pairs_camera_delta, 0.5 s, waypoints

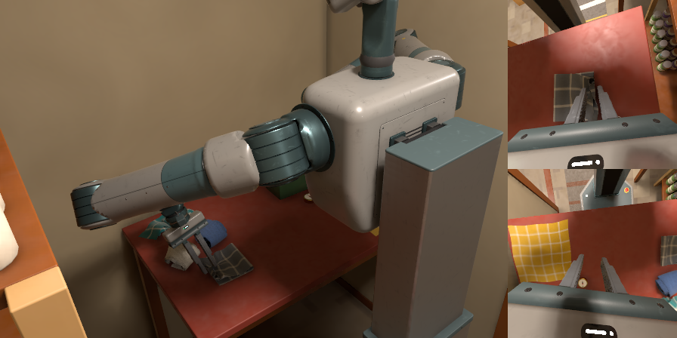R 228 19 1467, 15 91 39, -94 25 -23, 42. L -141 301 1380, 47 85 25, -76 53 -37, 26. Base. Camera 980, -7 -86 -50

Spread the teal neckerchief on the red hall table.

R: position x=+0 y=+0 z=+0 rotation rx=+0.0 ry=+0.0 rz=+0.1 | L: position x=-5 y=-85 z=-38 rotation rx=-2.4 ry=-4.4 rz=+7.5 grip=+7 | base forward=+0 left=+0 turn_left=+0.0
